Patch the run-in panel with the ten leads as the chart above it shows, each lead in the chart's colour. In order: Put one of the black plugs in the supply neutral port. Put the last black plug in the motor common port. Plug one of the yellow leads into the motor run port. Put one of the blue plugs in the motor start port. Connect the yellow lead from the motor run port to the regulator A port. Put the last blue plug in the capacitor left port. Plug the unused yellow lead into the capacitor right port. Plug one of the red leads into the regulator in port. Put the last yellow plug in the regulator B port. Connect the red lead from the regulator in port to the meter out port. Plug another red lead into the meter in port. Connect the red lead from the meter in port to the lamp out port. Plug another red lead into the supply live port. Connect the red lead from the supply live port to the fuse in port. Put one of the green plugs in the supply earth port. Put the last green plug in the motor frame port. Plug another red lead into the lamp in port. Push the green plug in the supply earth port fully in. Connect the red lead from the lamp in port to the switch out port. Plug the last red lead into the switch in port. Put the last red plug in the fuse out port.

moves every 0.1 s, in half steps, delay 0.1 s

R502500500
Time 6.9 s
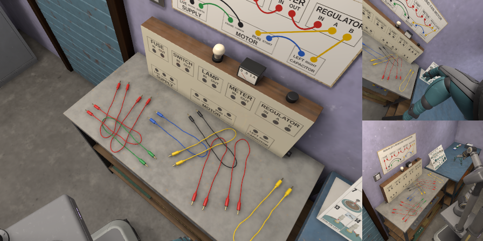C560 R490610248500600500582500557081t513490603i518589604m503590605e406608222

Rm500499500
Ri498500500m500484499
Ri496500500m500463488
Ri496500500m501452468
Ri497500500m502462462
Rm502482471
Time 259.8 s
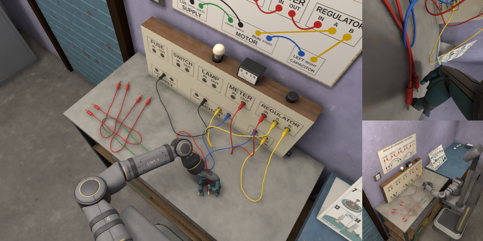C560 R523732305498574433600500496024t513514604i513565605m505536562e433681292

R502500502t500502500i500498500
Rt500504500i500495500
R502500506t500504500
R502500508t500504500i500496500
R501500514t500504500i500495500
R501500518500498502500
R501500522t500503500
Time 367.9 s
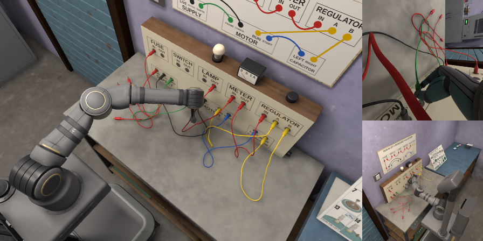C560 R507717399547580538417524551001t513530605i513550607m506537553e432658356

R496496498483514513500
R500498498486512511500
hold
hold
hold
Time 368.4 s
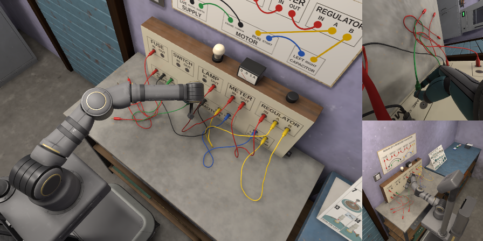C560 R506717398543587525420524555001t513530605i513550607m506537553e433658355

Rt500513496i503485495
hold
hold
hold
hold
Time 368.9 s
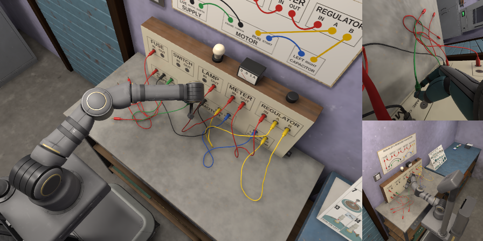C560 R506717398543587525420523555001t512530605i514550607m506537553e433658355

hold
R504492510
R509488520500498500500
R511488520
R511492516t503513496
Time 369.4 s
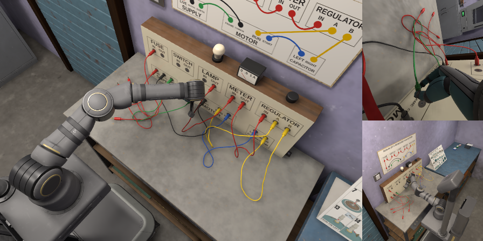C560 R507715400543587525420524555001t512530605i514550607m506537553e434659354

R508496510
R506498508
R506502506
R506504504
R506508504
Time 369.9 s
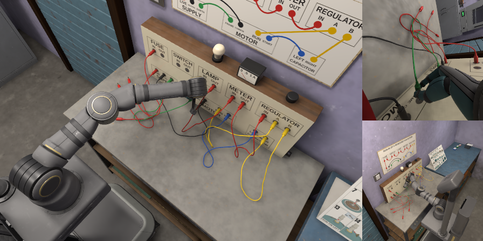C560 R508715402543587526420524555001t513530605i514550607m506537553e437660352

R506508502
R506506502
R506504504t501516495i501484495
Rt501518494i501482494
Rt501519492i502479492
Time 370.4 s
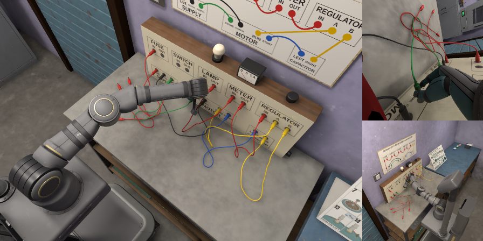C560 R509716402543587525420523555000t514531605i514551607m506537553e438661351

R504500504500500500500t501519492i504476491
Rt501521491i505474489
Rt500522490i504473488
Ri505473489
R500500498504498498500
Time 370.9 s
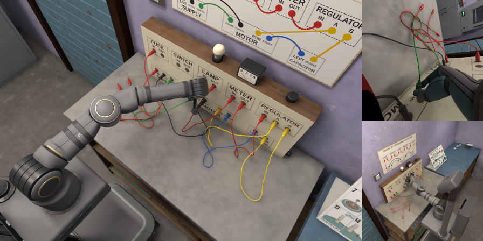C560 R509716402543587525420523555000t516532605i513550607m506537553e439662351

R496500492510492492500
R491500488515488487500t499521491
R489500486519484485500
R491502486521484483500t498515494i504479492
R495500486521484483500t497510496i503484495
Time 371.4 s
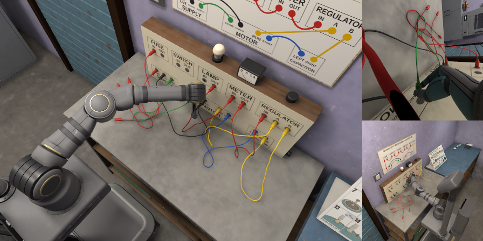C560 R508716401546582535418524552000t515532605i513551607m506537553e435659354

R497500488519486485500
R498500492515488487500t498512496
R500500496510490492500t499513496
hold
R500498498502498498500
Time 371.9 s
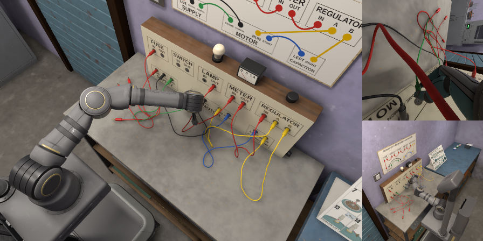C560 R508716400549572548416526547001t512530605i514550607m506537553e432657356

hold
hold
R502500500
R502500500t502513495i501485495
hold
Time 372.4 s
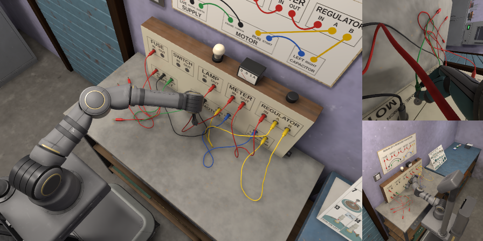C560 R508716400550572549416527547001t512530605i514550607m506537553e432657356

hold
hold
R498500498502506500500e488504509
R496502498504512498500
R492504496506518496500
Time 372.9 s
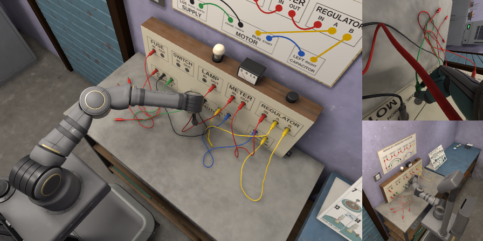C560 R508716399550572548416526548001t512530605i513550607m506537553e432657356

R492506496506520496500
R496504500504520496500
R502504504502516498500
R506502508
R506500508
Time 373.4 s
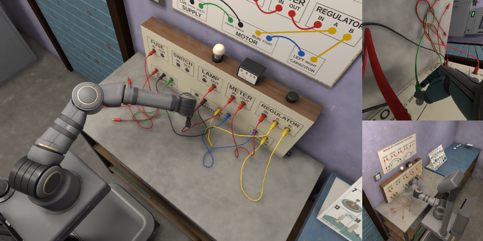C560 R507717399558569544424527559001t512530605i513550607m506537553e426656359

R506500508
R506498506
R506498506
R506498506
R504498506
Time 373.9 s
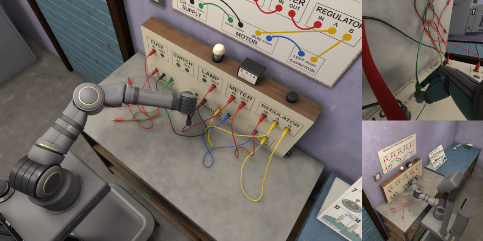C560 R509717401558569543424527560001t512530604i513550607m506537553e427656359

R504498504
R504498504
Rt502513496i502486496
R502498502
hold
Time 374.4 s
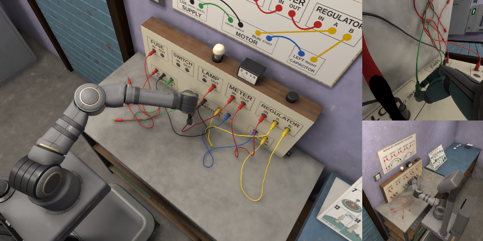C560 R509717402558569543424527560001t513531604i513550607m506537553e427657358

hold
R504498502i503484495
R506498502
R508498504t502514495i503483494
R508500504t502517494i503481493
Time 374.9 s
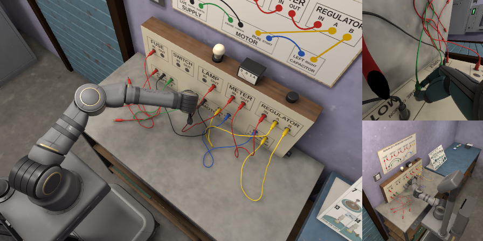C560 R510717402558569543424527560001t513531605i514550607m506537553e428657358

R506502506t502519493i503479492
R504502506t502521492i502477491
R500500508t502522490i501475489
R502498508t503524489i505473488
R504496504
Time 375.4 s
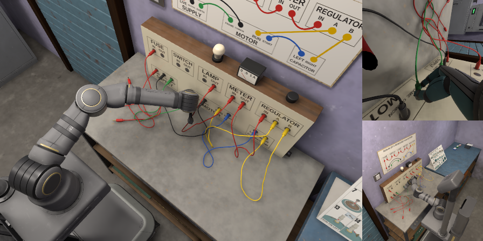C560 R510717403558569543424527560000t514531605i514550607m506537553e428657358

Rt502523490
R506498502
R504500502
hold
hold
